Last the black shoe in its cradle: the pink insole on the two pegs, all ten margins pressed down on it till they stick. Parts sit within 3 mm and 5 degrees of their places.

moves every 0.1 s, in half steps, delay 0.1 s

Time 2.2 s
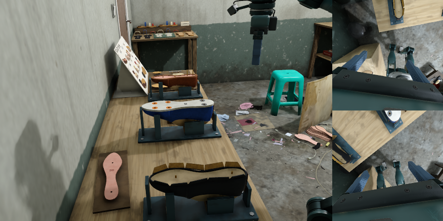C526 R564555449500600499532500595110e622513497 L573539360501600500532500595110e609496295

hold
B502499503
B506497511
B512494523
B518491534
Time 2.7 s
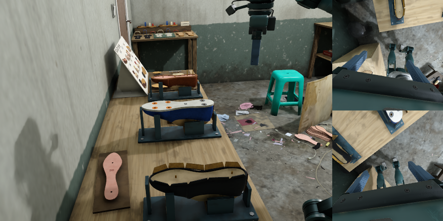C526 R560555448500600500528500596110e616513497 L573539358501600500529500596110e610496295

B523489544
B528487554
B533485562
B536483568
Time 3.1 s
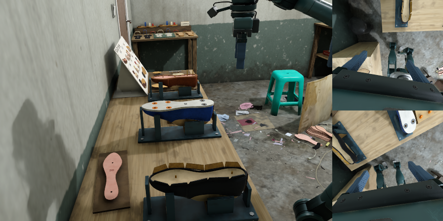C526 R544555438500600500513500599110e591513496 L570539352501600500513500599110e617496295

B539482573
B541482576
B542482578
B541482578
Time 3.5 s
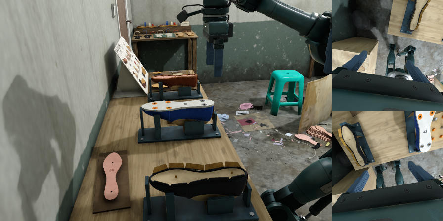C526 R525555424500600500493500600110e565513491 L568539344501600500493500600110e625496297

B540482576
B539482573
B536483568
B532485561
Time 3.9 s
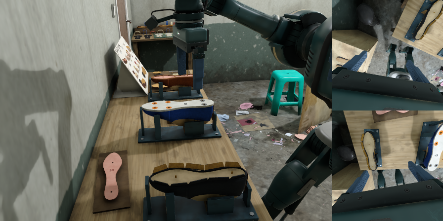C526 R506556400501600500468500595110e524513472 L568539334501600500468500595110e635496303

B528487553
B523489544
B518492534
B512494523
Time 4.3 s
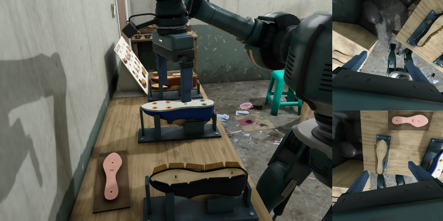C526 R499556385501600500455500590110e506513459 L569539328501600500456500590110e640496307

B506497511
hold
hold
hold
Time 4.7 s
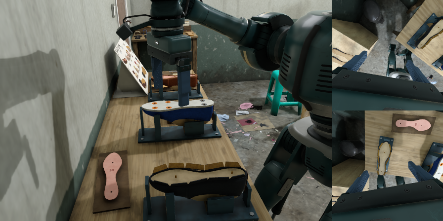C526 R498555382500600500454500589110e504513457 L569539327501600500454500589110e641496307

hold
R498502500500504500460
R486510504502522504460
R472520507504544510460
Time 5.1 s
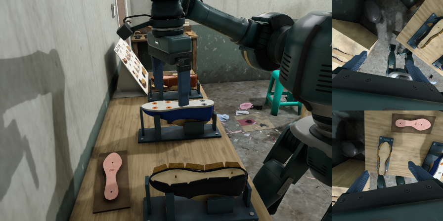C526 R497556383499600500460499592100e504513457 L569539327501600500454500589110e641496307

R458530511504554512460
R448540515506554512460
R440548517506554510464
R436550516504554510500
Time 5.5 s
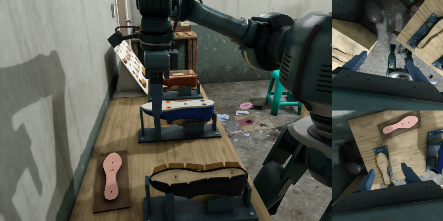C526 R486565386492599507500493600064e503515456 L569539327501600500454500589110e641496307

R434550518504554512500
R436550518504554512500
R438550517504552512500e498514480
R438550519506552512500e497518476
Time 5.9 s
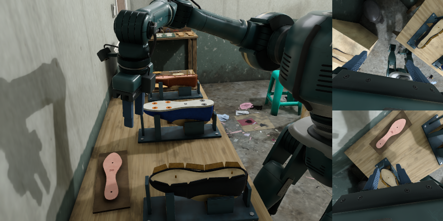C526 R474574389489599513536492593046e502518454 L569539327501600500454500589110e641496307

R442552519506554512500
R448556519504554512500
R453558523504554512500
R461560523506554512500
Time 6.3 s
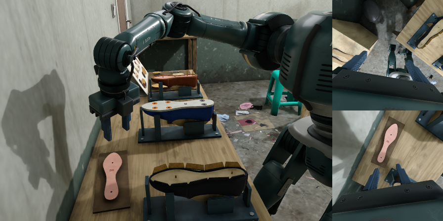C526 R460588394488597523574493566046e501526448 L569539327501600500454500589110e641496307

R467562523506552512500
R473564525504552512500
R479566527504548512500
R485568526504542510500
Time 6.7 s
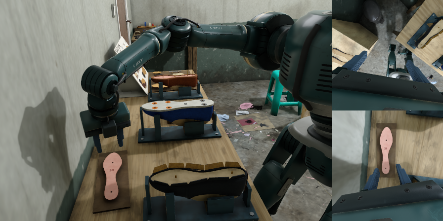C526 R454602400491594532595498533046e501535443 L569539327501600500454500589110e641496307

R489572526502524506500
R491576526500508502500
R493564524
R496546516
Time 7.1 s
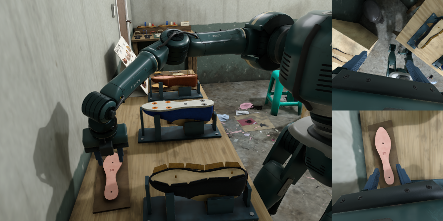C526 R452617405493594533598500521046e500544444 L569539327501600500454500589110e641496307

R498524508
hold
hold
hold
R494516496
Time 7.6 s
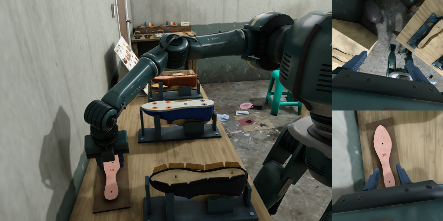C526 R452620406492594533598500522046e500545445 L569539327501600500454500589110e641496307

R490536494
R492544492500498500500
R492540494
R496532498500498500500
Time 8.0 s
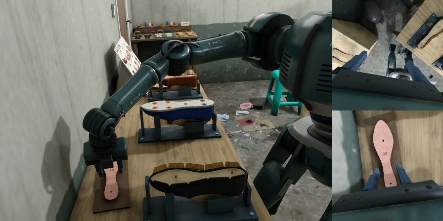C526 R450627405492594533597500522046e502552439 L569539327501600500454500589110e641496307

R498526500
R500514500
R500506500
hold
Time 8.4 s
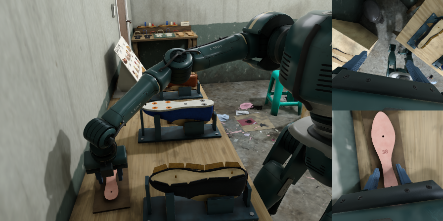C526 R450632405492594533597500523046e502555438 L569539327501600500454500589110e641496307

R500500500500500500472
hold
hold
hold
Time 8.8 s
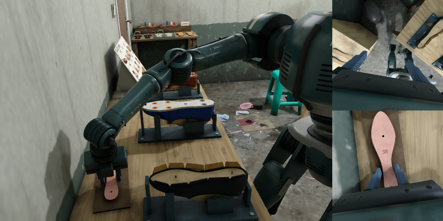C526 R449632405492594533597500523030e502555438 L569539327501600500454500589110e641496307

hold
hold
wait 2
R502476500
R506450500
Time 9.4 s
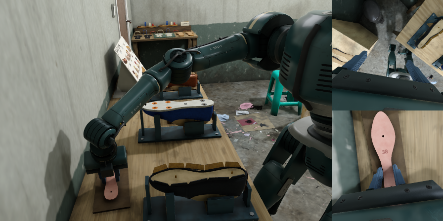C526 R450632405492594533597500523029e502555438 L569539327501600500454500589110e641496307

R508426500
R512410500
R512400500e495428522
R516400500500496500500
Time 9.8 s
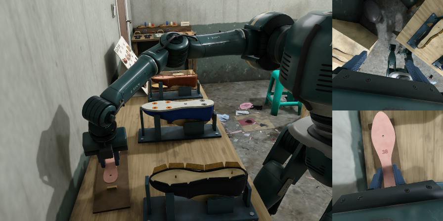C526 R452612405492594533597500523029e500540445 L569539327501600500454500589110e641496307

R530406499500486500500
R546416495500472498500
R564440492502460498500
R578466490502452498500
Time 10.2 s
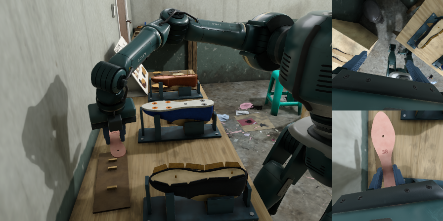C526 R461594404486594531591500542029e500525454 L569539327501600500454500589110e641496308

R584484490500448500500
R584494490500446500500
R586500488500446498500
R588500486500446498500
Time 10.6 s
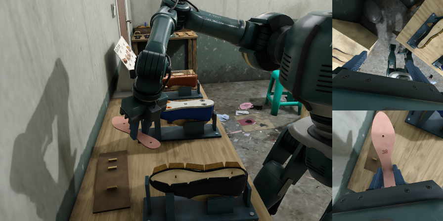C526 R480592402474594523567500574029e501519461 L569539327501600500454500589110e641496307

R588498486500446498500
R588498488500446498500
R588498488500446498500e508482500
R586500488500446500500
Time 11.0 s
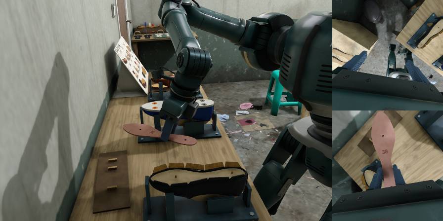C526 R497591399468594512536500593029e502517463 L569539327501600500454500589110e641496307

R586500486500448500500
R584498486500450500500
R568498490502460498500
R548498493502472498500
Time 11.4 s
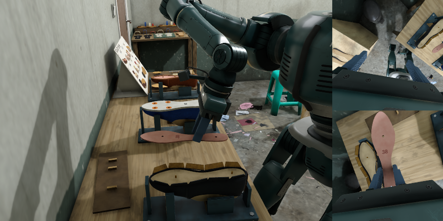C526 R515591397466594499499500600029e503514461 L569539327501600500454500589110e641496308

R524500497500486498500
hold
R500500500500500500500
hold
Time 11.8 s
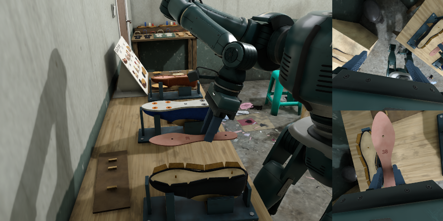C526 R519591396467594496489500599029e504513460 L569539327501600500454500589110e641496308

R500502496
R502504480
R503508460500498498500
R507512442500498496500
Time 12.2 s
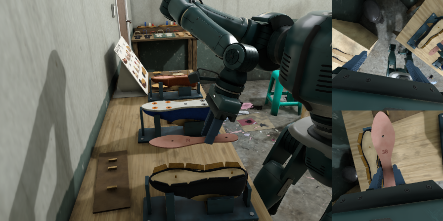C526 R520592393467594497489500599029e504513458 L569539327501600500454500589110e641496308

R506518434
R507528444500498498500e507516446
R503536462e505518460
R502538480e499520476
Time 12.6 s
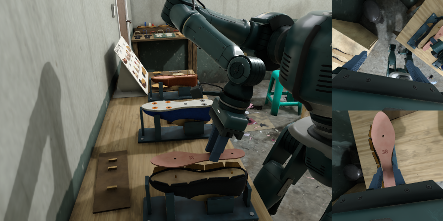C526 R521598380469595497488499599029e505518444 L569539327501600500454500589110e641496308

R502532492498500498500e498518488
R500518498
hold
hold
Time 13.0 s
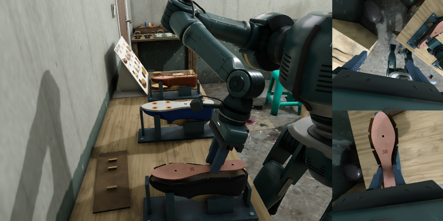C526 R521602379470595496488500599029e505521442 L569539327501600500454500589110e641496308

hold
R500506500
R500510498
R500512498
R500510500
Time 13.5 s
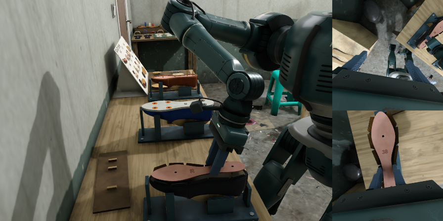C526 R521604379470595496488500599029e504522442 L569539327501600500454500589110e641496308

R500508500500500502500
R500508500
R500510502
R500510502
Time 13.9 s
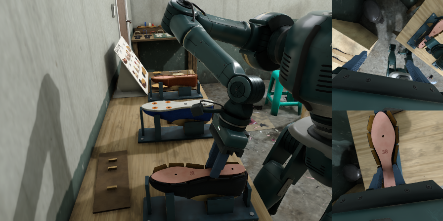C526 R521605379469595496488500599029e505522441 L569539327501600500454500589110e641496308

R500510502
R500512502502500502500
hold
hold
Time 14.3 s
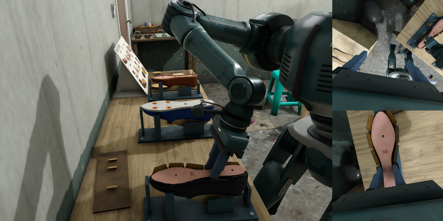C526 R521606379468595496488500599029e505522440 L569539327501600500454500589110e641496307

hold
R500500500500500500500
hold
hold
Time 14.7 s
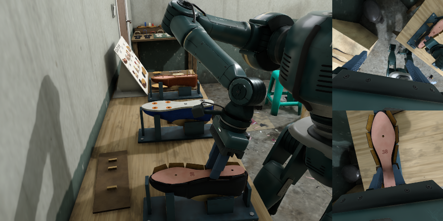C526 R521606379468595496488500599029e505522440 L569539327501600500454500589110e641496307

hold
R500502500500500500510
R500502500500500500506
hold
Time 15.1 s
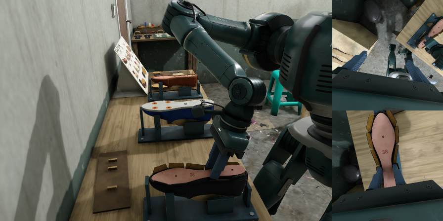C526 R521606379468595496488500599033e505522440 L569539327501600500454500589110e641496308

hold
hold
R500500500
R500496500
R500486500
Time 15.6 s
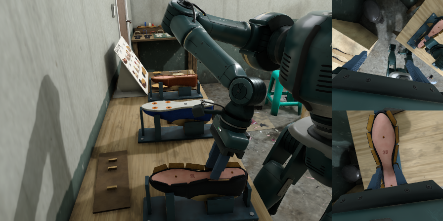C526 R521606379468595496488500599034e505522440 L569539327501600500454500589110e641496308

R500474502
R500468500
R500470500
R500480500
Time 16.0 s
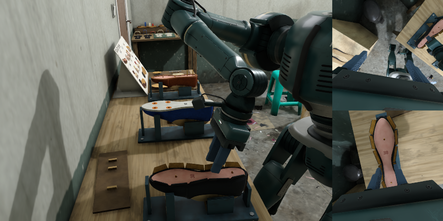C526 R521600379468595496488500599035e505519442 L569539327501600500454500589110e641496308

hold
hold
hold
R502506500502498486532
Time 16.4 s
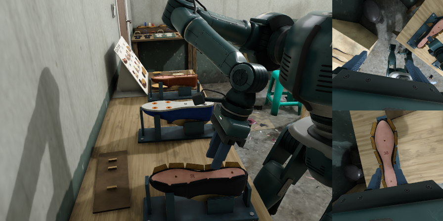C526 R521599379468595496488500599035e505518442 L569539327501600500454500589110e641496308

R506512502503498474500
R508514502503500470500
R510514502503500470500
R510514502503500472500
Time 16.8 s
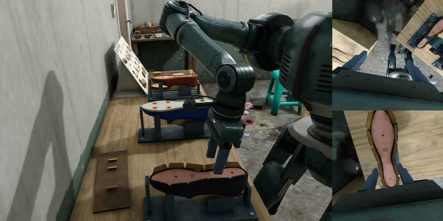C526 R523601379485599498487500599059e503523446 L569539327501600500454500589110e641496308

R508512502503500476507
R504506500502500484500
R500504500
R500514500
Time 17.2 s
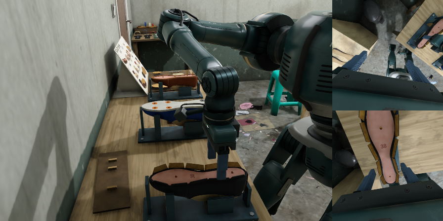C526 R524603379501600500487500599070e500529449 L569539327501600500454500589110e641496308

R500522500500500502486
R500516500
hold
hold
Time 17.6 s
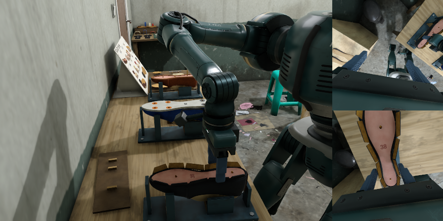C526 R524606379500600500487500599056e500530448 L569539327501600500454500589110e641496308

R500500500
R500498500500500500488
hold
hold
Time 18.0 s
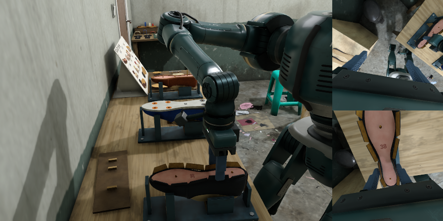C526 R524606379500600500487500599045e500530448 L569539327501600500454500589110e641496308

hold
R500500500500500500490
hold
R498502500502500500490
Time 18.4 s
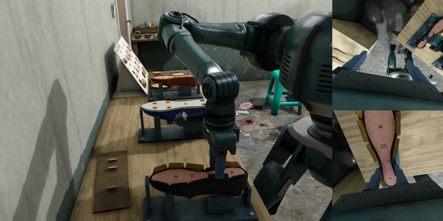C526 R524606379500600500487500599036e500530448 L569539327501600500454500589110e641496308

R500508502502500500490
R500514502
R500514502
R500512502500500500492
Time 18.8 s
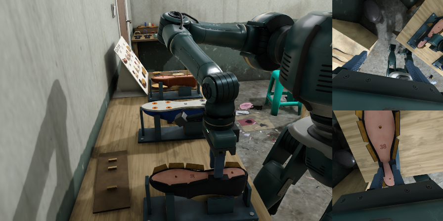C526 R524606379500600500487500599026e500530448 L569539327501600500454500589110e641496308

hold
hold
hold
R500514502
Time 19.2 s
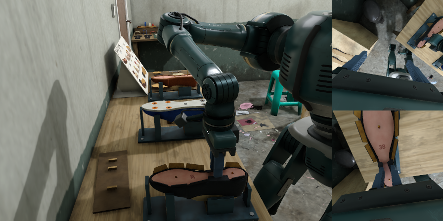C526 R524606379500600500487500599018e500530448 L569539327501600500454500589110e641496307

R500524504502500500500
R500532506504500498500
R500538506
R500540506
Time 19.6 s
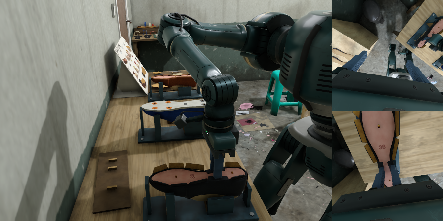C526 R524607380500600501487500599018e500531448 L570539327501600500454500589110e641496307

hold
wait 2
R498532504
R498524502
R498516500500500500500
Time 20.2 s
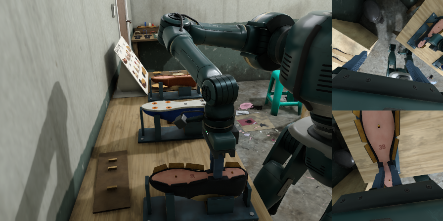C526 R524607380500600501487499599018e500531448 L569539327501600500454500589110e641496307

R498508498
R498500496
R496492496498500500540e502488500
R492480496498504500540
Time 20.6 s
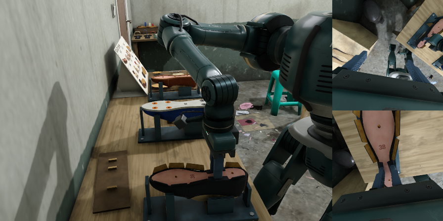C526 R524607379500600500487500599020e500530447 L569539327501600500454500589110e641496308

R488472498498508500540
R470478499500510500540
R452490497500510500538
R454500497500508500500
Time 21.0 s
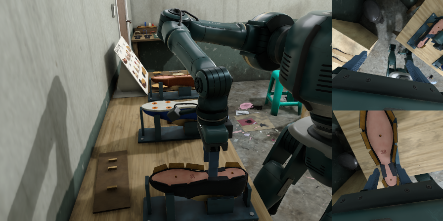C526 R517602379500600500494500600056e500528450 L569539327501600500454500589110e641496307

R468504499500506500524
R484502498
hold
hold
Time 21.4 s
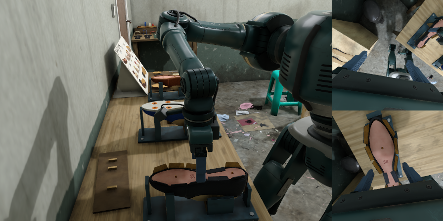C526 R513603378501600500496500600080e500529451 L569539327501600500454500589110e641496307

R502504500
R500514500
R500522500500500500486
R500516500
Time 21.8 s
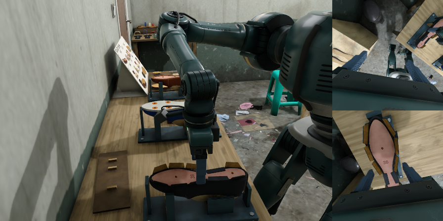C526 R513605378500600500496500600076e499531450 L569539327501600500454500589110e641496307

R500506500500500500478
R498500500
R498500500500500500485
R496502500
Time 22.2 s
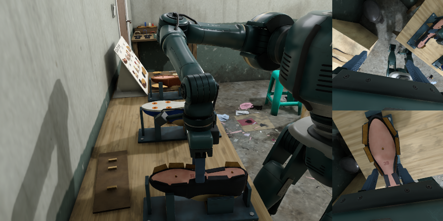C526 R513606378500600500496500600047e499531450 L569539327501600500454500589110e641496307

R496502500500500500490
R494508500502500500490
R494514502
hold
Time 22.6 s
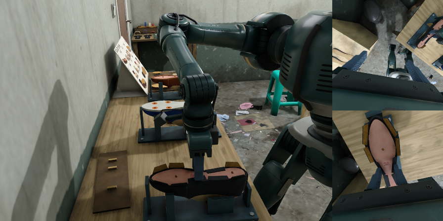C526 R513606378501600500496500600034e499531450 L569539327501600500454500589110e641496307

R494512502500500500492
hold
hold
hold
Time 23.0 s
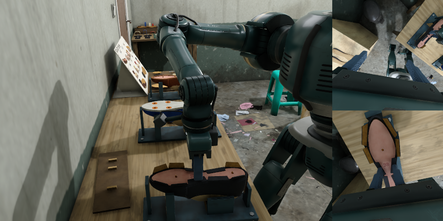C526 R512606378501600500496500600027e499532450 L569539327501600500454500589110e641496307

R496512502
R496524504
R496534506504500500500
R496538508
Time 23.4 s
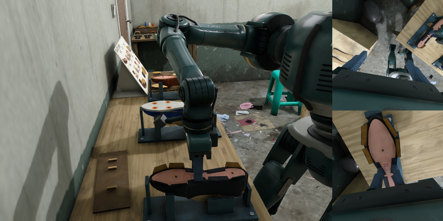C526 R512607378500600500496500600027e499532450 L570539327500600500454500589110e641496307

R496542508
hold
hold
R494534506
R494524504502500500500
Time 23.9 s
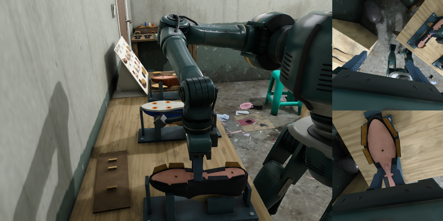C526 R512607378501600500496500600027e499532450 L570539327500600500454500589110e641496307

R494516502
R494508500500500500500
R494500498
R492492498498500502540
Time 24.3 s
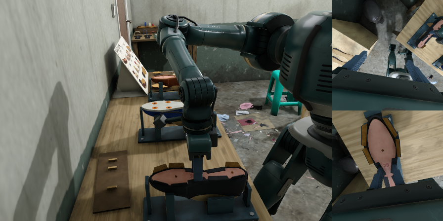C526 R512607378501600500496500600026e499532450 L569539327501600500454500589110e641496307

R490478496498500510540
R482468498498498516540
R462476499500496518540e506472500
R444490499500496518540
